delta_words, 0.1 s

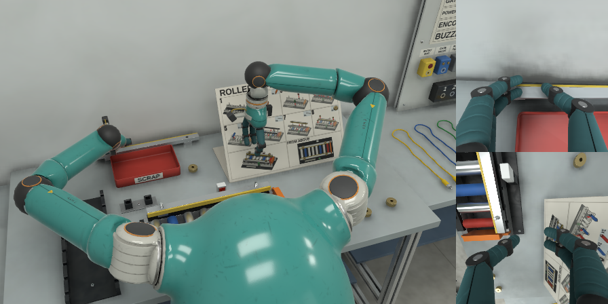R 80 831 1081, -1 100 1, -31 -1 95, 39, tips 0 -29 145, 12 28 146, -12 27 146. L -378 956 1239, -16 69 71, 96 -5 28, 30, tips 0 24 145, 12 -23 147, -12 -24 146. Base. Camera 1003, 0 62 78, 100 0 0

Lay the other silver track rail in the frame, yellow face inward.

R right 0 open 1t500500500i500500500m500500500 L left 34 down 2 near 10 tipaway 0 open 2t500500500i500499500m500496501 B500500500
